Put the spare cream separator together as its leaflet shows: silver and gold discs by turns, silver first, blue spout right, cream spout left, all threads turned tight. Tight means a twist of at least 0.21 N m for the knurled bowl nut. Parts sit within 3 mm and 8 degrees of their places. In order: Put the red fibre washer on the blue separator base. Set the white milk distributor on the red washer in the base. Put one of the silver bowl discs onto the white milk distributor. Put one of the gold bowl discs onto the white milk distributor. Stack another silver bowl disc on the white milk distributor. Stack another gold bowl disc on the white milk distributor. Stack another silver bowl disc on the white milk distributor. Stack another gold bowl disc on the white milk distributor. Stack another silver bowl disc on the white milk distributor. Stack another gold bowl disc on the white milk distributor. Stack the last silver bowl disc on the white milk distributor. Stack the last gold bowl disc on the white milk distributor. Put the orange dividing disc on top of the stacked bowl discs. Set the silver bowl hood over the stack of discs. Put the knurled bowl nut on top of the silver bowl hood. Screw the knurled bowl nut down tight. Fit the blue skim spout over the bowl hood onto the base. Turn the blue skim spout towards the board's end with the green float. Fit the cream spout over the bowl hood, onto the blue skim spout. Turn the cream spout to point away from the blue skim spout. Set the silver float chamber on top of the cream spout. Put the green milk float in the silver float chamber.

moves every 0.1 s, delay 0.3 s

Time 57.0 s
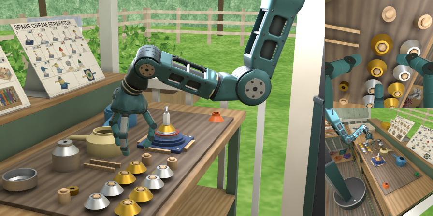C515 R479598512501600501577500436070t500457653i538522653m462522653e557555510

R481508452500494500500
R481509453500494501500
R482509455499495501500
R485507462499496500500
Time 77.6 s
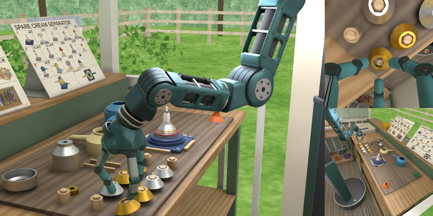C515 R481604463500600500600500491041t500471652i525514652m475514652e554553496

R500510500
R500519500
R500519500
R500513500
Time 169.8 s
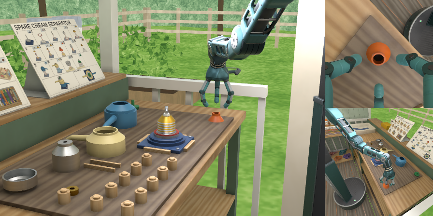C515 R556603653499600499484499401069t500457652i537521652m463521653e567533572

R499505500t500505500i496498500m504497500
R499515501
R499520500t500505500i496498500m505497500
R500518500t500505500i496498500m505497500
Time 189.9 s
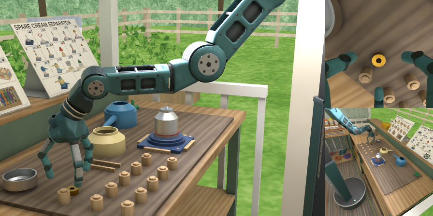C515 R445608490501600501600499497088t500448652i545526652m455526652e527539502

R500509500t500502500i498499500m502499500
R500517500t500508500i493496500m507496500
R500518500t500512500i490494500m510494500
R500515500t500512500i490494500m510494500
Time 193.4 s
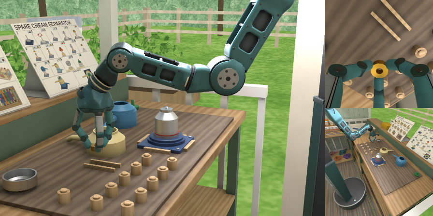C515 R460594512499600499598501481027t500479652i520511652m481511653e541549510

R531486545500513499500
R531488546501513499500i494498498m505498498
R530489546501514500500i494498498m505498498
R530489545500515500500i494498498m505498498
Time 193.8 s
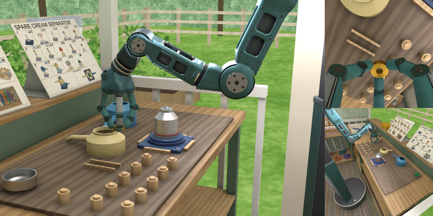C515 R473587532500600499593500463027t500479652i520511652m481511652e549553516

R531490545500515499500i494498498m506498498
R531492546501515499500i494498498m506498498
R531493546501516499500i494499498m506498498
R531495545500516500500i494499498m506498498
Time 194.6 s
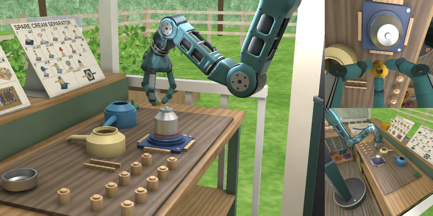C515 R499580572499600499568500427027t500479652i520512652m481511652e558555526

R503502504501502500500i494499498m506498498
Ri494499499m506498498
Ri494499499m506499498
Ri494499498m506499498
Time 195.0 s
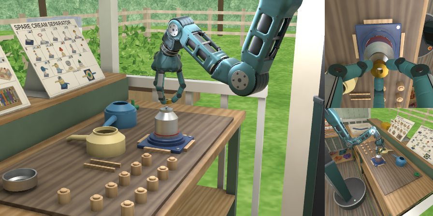C515 R505582582500600500560500420027t500479652i520512652m481511652e560554530

R499503500i494499498m506499498
R499506501i494499498m506499498
R500508500i494499498m506499498
R500507500i494499498m506499498
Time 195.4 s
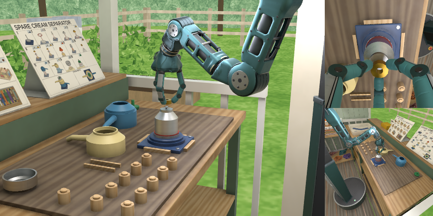C515 R505582582500600500559500419027t500479652i520511653m481511652e560554529

R500504500i494499498m506499498
R500501500500502500500i494499498m506499498
R500501500500515500500i494499498m506499498
R500501500500528500500i494499498m506499498
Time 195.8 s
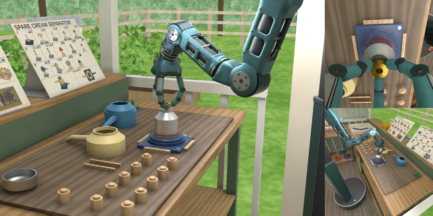C515 R505585582500600500559500419027t500479652i520511652m481511652e561555529

R500501500500535500500i494499498m506499498
R500500500500536500500i494499498m506499498
R500500500500536500500i494499498m506499498
R499501500500536500500i494499498m506499498
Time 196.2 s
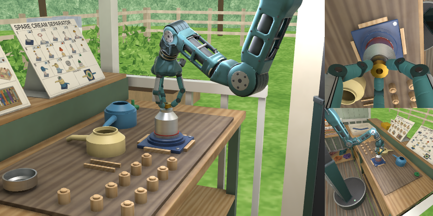C515 R505585582499600500535500406027t500479652i520511652m481511652e559554528

R499500499500536500500i494499498m506499498
R499500499500534500500i494499498m506499498
R499500500500521500500i494499498m506499498
R499500500500508499500i494499498m506499498
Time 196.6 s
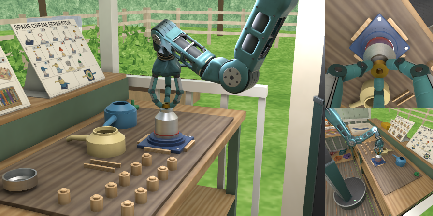C515 R505585582499600501481501402027t500479652i520511652m481511652e554552530

Ri494499498m506499498
Ri494499498m506499498
Rt500504499i495499499m505499499
Rt500501500i498500500m502500500
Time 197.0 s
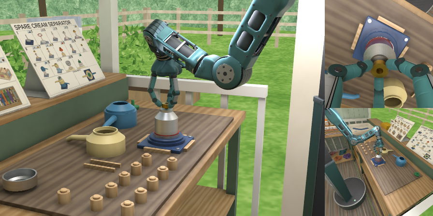C515 R505585582500600501456501410027t500479652i520512652m481511652e549550532

Rt500499500i501500500m499500500
Rt500499500i501501500m499501500
Rt500498500i502501500m498501500
Rt500498500i502501500m497502500
Rt500494500i505503500m495503500
Rt500489500i509505500m491505500
Rt500487500i510506500m489506500
hold
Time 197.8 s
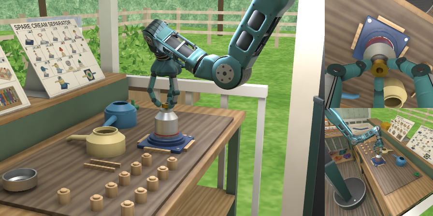C515 R505585582500600501457501410031t500477653i522513653m480512653e549550532

hold
Rt500498500
hold
hold
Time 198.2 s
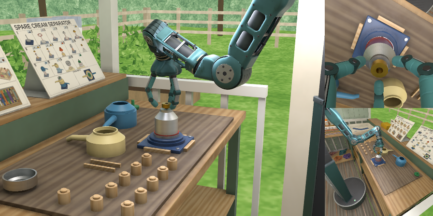C515 R505585582500600501457501410056t500464653i532518653m469518653e549550532

R500500498
R496500489499500500500
R492501481
R497501481
R504500485
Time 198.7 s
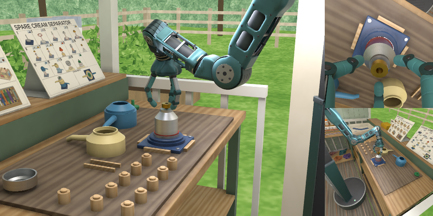C515 R505585582500600501457501410060t500462653i533519653m467519653e549550532

R505500485
R502500483t500508499
R494500483t500510498
R487500486t500511498
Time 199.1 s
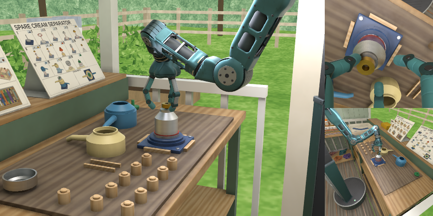C515 R504585575500600501456501410064t500455654i533519653m467519653e550551529

R481500493t500511498
R478500500t500507498
R481500509t500502499
R488500513t500498500
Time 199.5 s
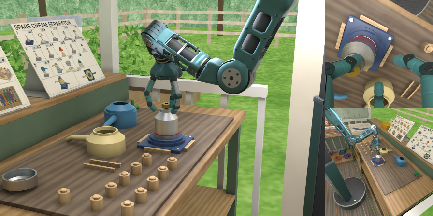C515 R504585569501600500456501410061t500460653i533519653m467519653e550552526

R496499515t500495501
R503499515t500494502
R509500513t500492502
R514501511500500500500t500489503
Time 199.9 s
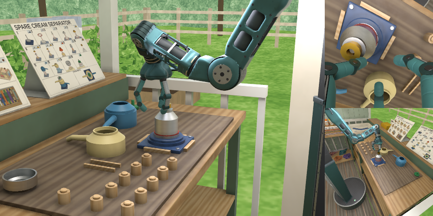C515 R496585571501600500456500410056t500468651i533519653m467519653e545549528

R519501507t500486503
R522501501t500485503
R524502493t500489502
R517500487t500498500
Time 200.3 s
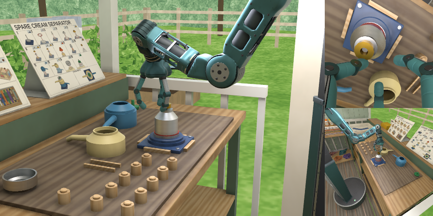C515 R496585576499600500458500409055t500470651i533519653m467519653e545549531

R507499485t500501500
R499501485t500505499
R493501487t500507499
R489501488t500510499
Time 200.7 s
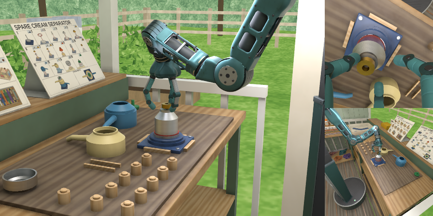C515 R505585575500600500457500410065t500454654i533519653m467519653e550552529

R483500493t500513498
R477500498t500514498
R475500507t500510498
R480500515
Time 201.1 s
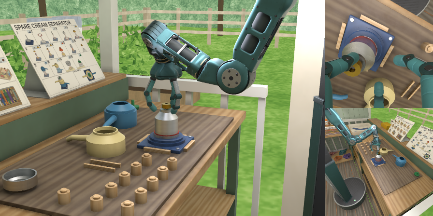C515 R505585569501600500456500410066t500453654i533519653m467519653e551552526

R493501518t500498500
R503499517t500495501
R510498512
R515499508t500492502
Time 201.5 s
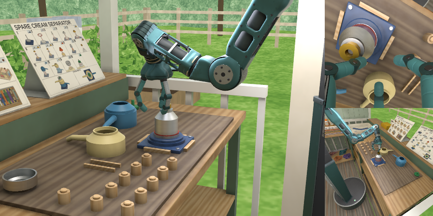C515 R496586570501600500456500410056t500467651i533519653m467519653e545550528

R518501504t500491502
R521502499t500491502
R522501492
R516499487
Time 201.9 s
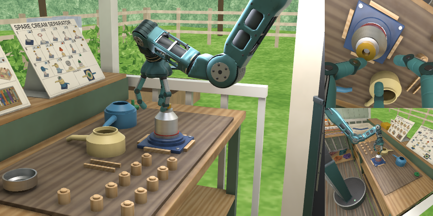C515 R497585576499600500458500409056t500467652i533519653m467519653e545549531

R508500484t500504499
R501501484t500505499
R501501488t500506499
R504501496t500508499
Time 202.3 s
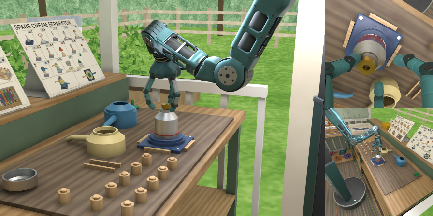C515 R504585576500600500457500410064t500456654i533519653m467519653e550552529

R502500513t500508498
R498499529t500505499
R496499529t500503499
R496500520t500501500
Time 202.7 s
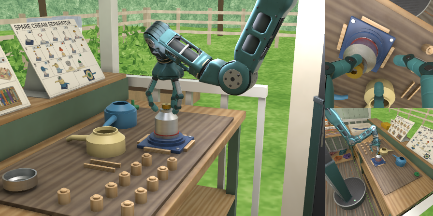C515 R506586571500600500457500410061t500460653i533519653m467519653e553553526

R498501509t500498501
R500500502
hold
Rt500499500
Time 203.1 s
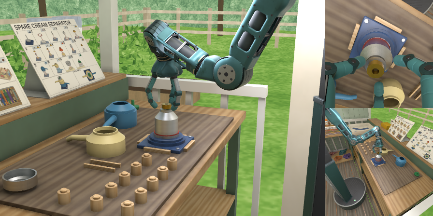C515 R505586581500600500457500410058t500464652i533519653m467519653e549551532

R499500499
R494500491
R491500482
R498500481
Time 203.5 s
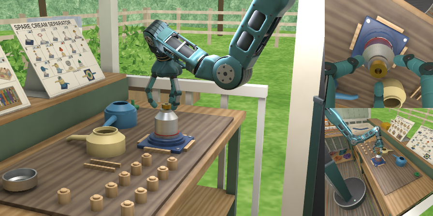C515 R505585582500600500457500410059t500462653i533519653m467519653e549550532

R505500485
R506501485t500506499
R502501483t500508499
R494500483t500509499
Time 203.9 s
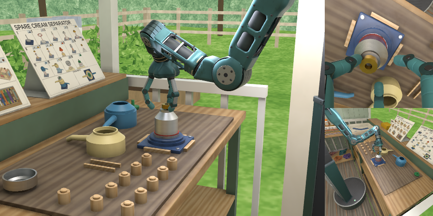C515 R503585577500600501457501410063t500457653i533519653m467519653e549551530

R487500486t500510498
R481500493t500510498
R478500500500499501500
R480500509
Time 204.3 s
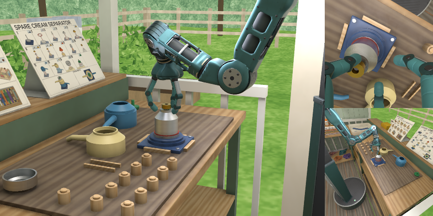C515 R505586570501600500456500410063t500457653i533519653m467519653e551552527

R487500514t500499500
R496500516t500496501
R503499515t500495501
R509500513t500492502
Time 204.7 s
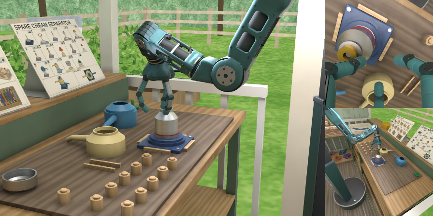C515 R499586568500600500456500410057t500466652i533519653m467519653e546550527

R514501510t500490502
R519501506t500488503
R522501500t500487503
R524501492t500490502
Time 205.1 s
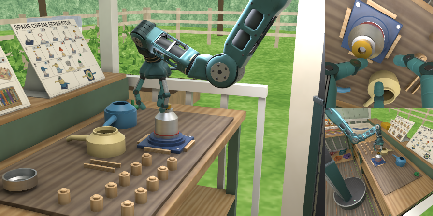C515 R496585575499600500457500410055t500470651i533519653m467519653e545549530

R518500487t500499500
R508500485t500502499
R500501484t500504499
R493501486t500506499
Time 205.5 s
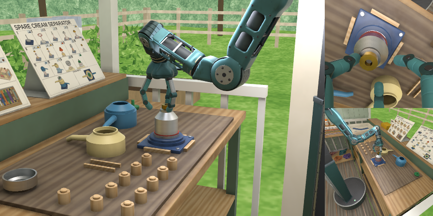C515 R503586577500600500457500410065t500454654i533519653m467519653e549551530

R488501489t500509499
R483500494t500511499
R478499499t500511499
R476499508t500507499
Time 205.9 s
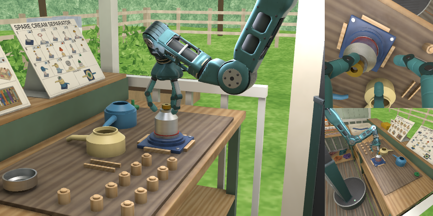C515 R505586570501600500456500410066t500453653i533519653m467519653e552552527

R482501515
R493501517t500498500
R503499516t500496500
R510499513t500494501
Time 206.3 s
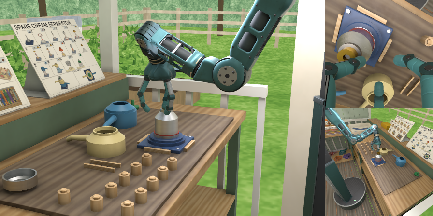C515 R500586568500600500456500410057t500465652i533519653m467519653e546550527

R515500509t500492501
R518501504t500490502
R522501499t500490502
R523501492t500493501
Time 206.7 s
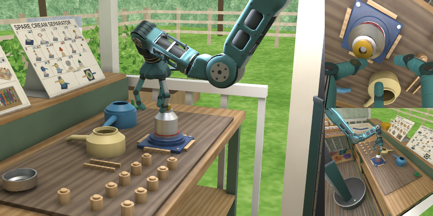C515 R496586575499600500457499410055t500469651i533519653m467519653e545549530

R518500487
R509499484t500503500
R502500484t500505500
R501501489t500506500
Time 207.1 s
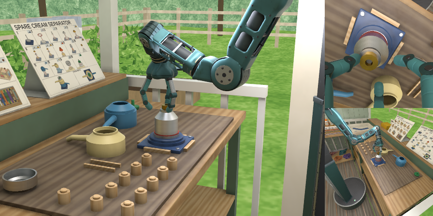C515 R502586577500600500457500410064t500455653i533519653m467519653e549551530

R504501496t500508499
R503500514t500506499
R499500529t500504499
R496500529
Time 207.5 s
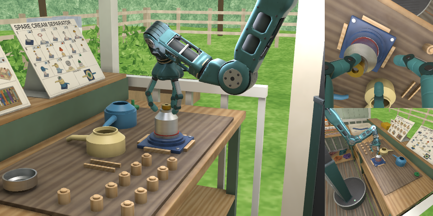C515 R506586571500600500457500410063t500457653i533519653m467519653e552553527

R497500519t500500499
R498500509t500499500
hold
hold
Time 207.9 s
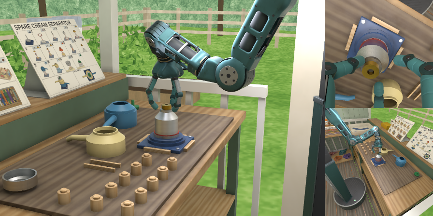C515 R505586579500600500457500410059t500463652i533519653m467519653e550551531

hold
R501500499500497500500t500502500i497498499m503498499
R500501500500492500500t500505500i495497499m505497499
R499501500500477500500m505497500
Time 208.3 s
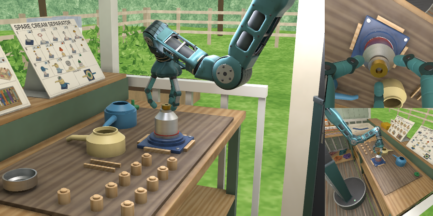C515 R505586582500600500457500410059t500462652i533519653m467519653e549550532

R500500500500462500500t500505500i496498500
R501500499500455500500t500505500i496498500m503498500
R501500499500453501500i496498500m504498500
R501500500500453501500t500503499i495497499m505497499
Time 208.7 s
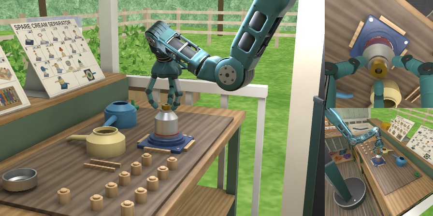C515 R505586582500600500466500406053t500465652i530517652m470517652e551552531

R500500501500457501500t500516494i480489491m521488491
R500500501501473500500t500503499i496498499m504498499
Rt500513496i485491493m515491493
R500499500500499500500t500494503i506504503m493504503
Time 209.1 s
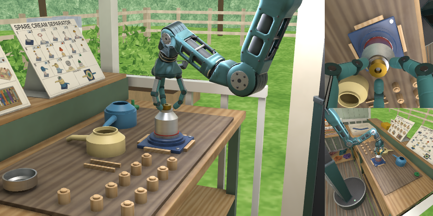C515 R505586581500600499540499408042t500471652i525515652m475515652e559555528

Rt500493503i507504503m492505503
Rt500499501i500500501m499501501
Rt500513495i484491493m516491493
R500501500500500500500t500524489i471483484m529483484
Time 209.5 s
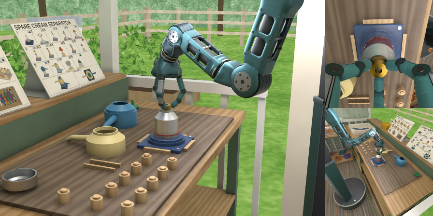C515 R505586582500600500560500420028t500477651i519511650m482511650e561555528

Rt500499501i502501501m497502501
Rt500506498i491495496m507496497
Rt500515493i480488489m519489490
R500500500500503500500t500523488i471483481m528484482
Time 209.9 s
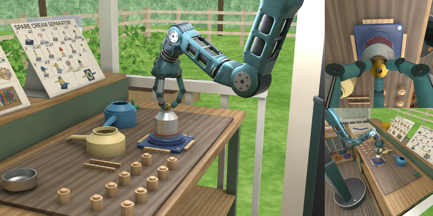C515 R505586582500600500560500420026t500478651i519511651m482510650e561555528

R500500500500518500500
R500500500500534500500i473484482
R500500500500542500500
R500500500500544500500
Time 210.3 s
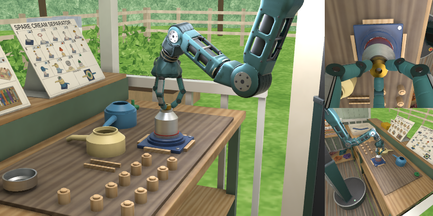C515 R505586582500600500559500419025t500478651i518511651m482510650e561555528

R500500500500544500500
R500499500500544500500
R500499500500544500500
R500500500500541500500
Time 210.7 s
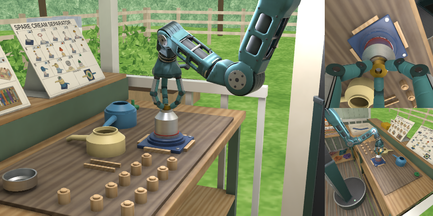C515 R505586582500600500506500400025t500479651i518510651m482510650e556554529

R500499500500525499500
hold
R501499500500501500500
hold
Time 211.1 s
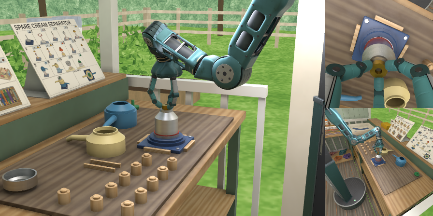C515 R505586582499600500445500417025t500479651i518510651m482510650e548550533

Rt500516492i479488487m521488488
R501499500500497500500t500506498i492496497m507496497
R500500500500492500500t500499500i501500500m499500500
R500500500499478500500t500499500
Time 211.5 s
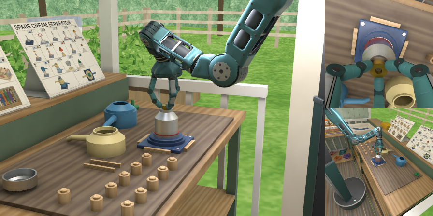C515 R505586582500600500439500421025t500479651i518510651m482510650e547549534

R501500499499465500500t500498500i501501500m499501500
R501500500500459501500m499501500
R500500500500458501500t500499500
R500500500501458500500m500500499
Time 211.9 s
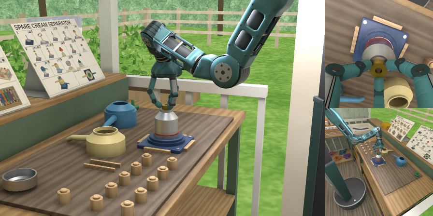C515 R505586582500600500452500412029t500477651i520511651m481511651e549550533

R500500500501459500500
R500500500500459500500i501501500m499500500
R500500500500461500500
R500500500500475501500
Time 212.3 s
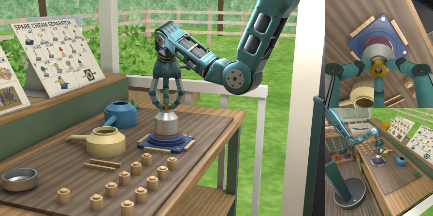C515 R505586582500600500512500401031t500475651i520512651m480512651e556554529

Rt500499500i501501500m499501501
R501500500t500498501i502501501m498501501
Ri502501501m497502501
Rt500500501i499500501m500500501
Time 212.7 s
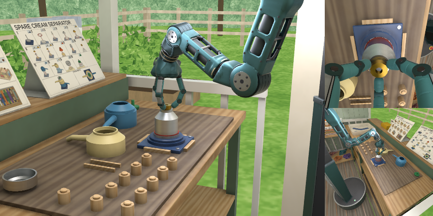C515 R505586582500600500560500420032t500475651i521512651m479512651e561555528

Rt500504501i497498501m503499501
Ri496498500
Rt500505500i495497500m504498500
Rt500506500i495497500m504497500
Rt500501500i499500500m505497500
